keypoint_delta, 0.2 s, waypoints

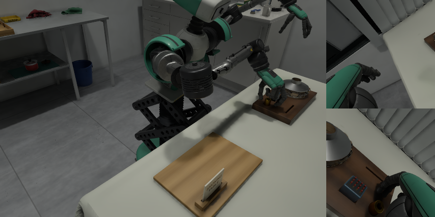R 432 501 797, 1 100 -1, 76 -2 -65, 48, tips 15 15 124, 24 79 126, 7 78 126, -10 40 66, -21 40 59. L 662 349 1192, 0 100 0, -79 -1 62, 96, tips 15 12 123, 21 -106 124, 4 -106 125, -13 -107 122, -28 -104 102. Base. Camera 1448, 0 57 82, 100 -1 0

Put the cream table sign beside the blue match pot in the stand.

R500500500497500503503500497t500500500i500500500m500500500r500500500l500499501 L500500500 B500500500
